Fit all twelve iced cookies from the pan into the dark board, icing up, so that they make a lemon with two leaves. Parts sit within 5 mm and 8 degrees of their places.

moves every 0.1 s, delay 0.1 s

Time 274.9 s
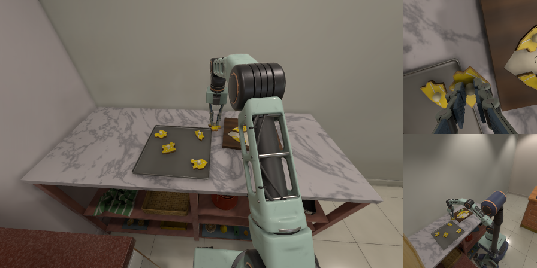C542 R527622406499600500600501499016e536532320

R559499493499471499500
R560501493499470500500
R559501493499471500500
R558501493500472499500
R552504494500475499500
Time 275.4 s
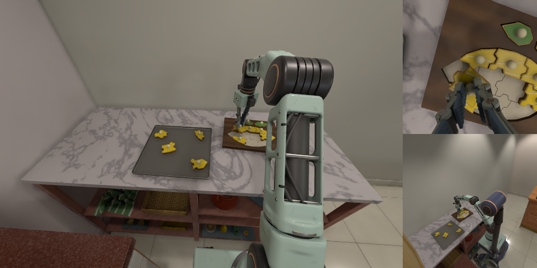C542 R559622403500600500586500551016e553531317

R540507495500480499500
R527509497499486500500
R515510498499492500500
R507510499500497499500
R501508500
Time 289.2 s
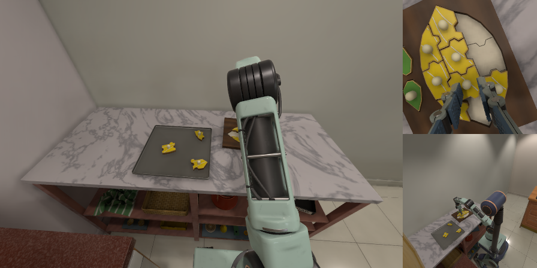C542 R559623399516599495472500404028e529532319

R461490469501491503500
R453495463500489504500
R451499461500488504500
R449500460500488504500
R449500460499488504500
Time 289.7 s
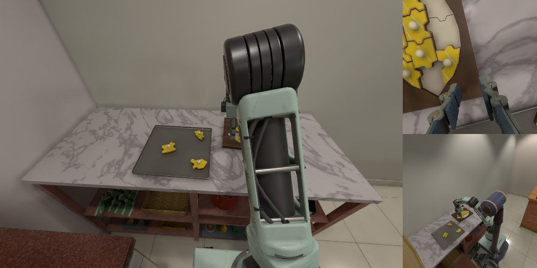C542 R535621379510600500492501400032e523516298

R449500460499488505500
R449503461499488505500
R452506462499489504500
R458510467499490504500
R466512474499492504500
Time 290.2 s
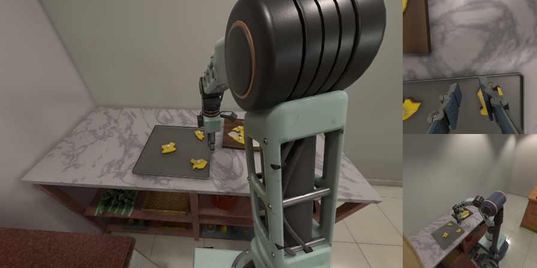C542 R511623360503600501512501401032e523510285

R478510483499495503500
R488507491499497501500
R495504496
hold
hold
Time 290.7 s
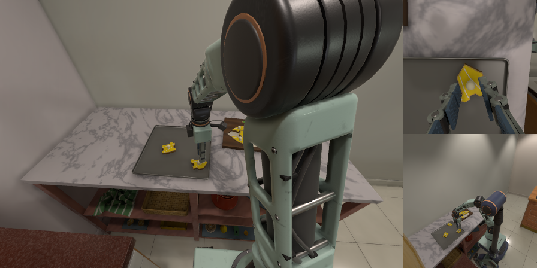C542 R502627353501600500519500402032e522509282

hold
R497507501
R495514501
R496519500
R498518500
R500513500
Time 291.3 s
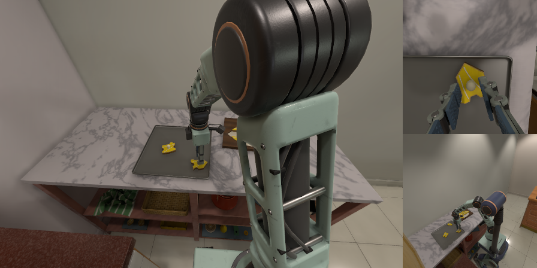C542 R501633353501600500519500402032e519511286

R500507500
R500502499500500501500
R500501500
hold
R500500500500500500482
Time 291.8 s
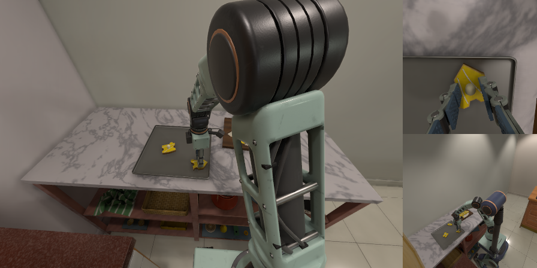C542 R501636353500600500519500402032e519511287

hold
hold
hold
hold
hold
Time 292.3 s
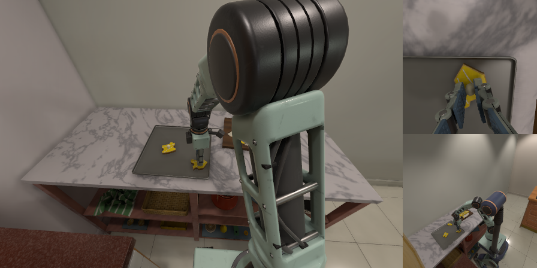C542 R501636353500600500519500402016e519511286

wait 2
R500498500
R500496500
R500490500
R501484501
R502479502500497500500
R504477504500493500500
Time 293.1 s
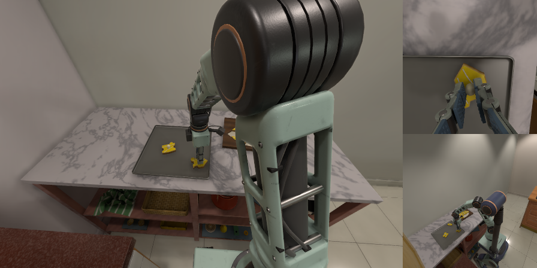C542 R501631353500600500519500402016e520510284

R509479509500485499500
R514484515500477499500
R518491520499469500500
R521497522499464500500
R522499524500462500500
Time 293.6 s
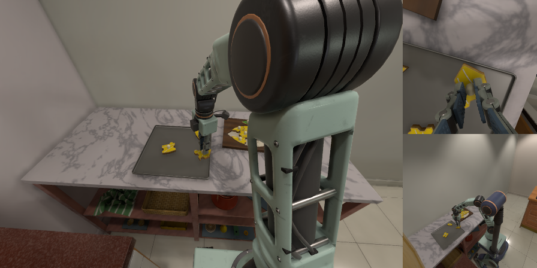C542 R508622361500600500557500418016e525510286

R523500524500461500500
R523500525500460499500
R523500525500460499500
R523500524500460500500
R523500524500461500500
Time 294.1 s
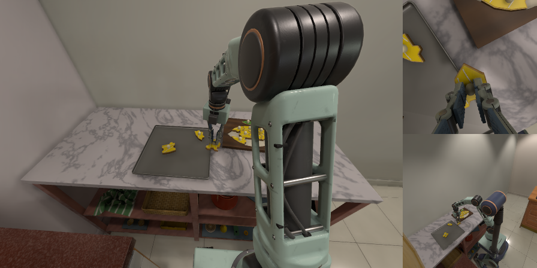C542 R519622373500600500596500471016e529513295

R524500524500460499500
R523500525500460499500
R523500525500460500500
R523500524500460500500
R523500524500461500500
